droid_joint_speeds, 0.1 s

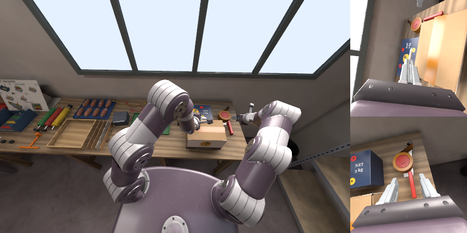R joints 28 56 13 80 -83 -19 -123, 612 -394 188, 62 5 -78, 8 -100 0, 56. L joints -37 28 19 116 18 -36 103, 483 -85 300, 72 -33 -61, -66 -7 -75, 0. Torso joints 839. Base. Head 8 53. Camera 17 8 908, 60 8 -80, 14 -99 0

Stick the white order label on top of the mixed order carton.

[-0.01, -0.01, 0.01, 0.00, 0.01, 0.00, -0.01, 0.41, -0.36, 0.31, -0.10, -0.38, 0.49, 0.10, -0.24, 1.00, 0.000, 0.000, 0.000, 0.00, 0.00, 0.00]
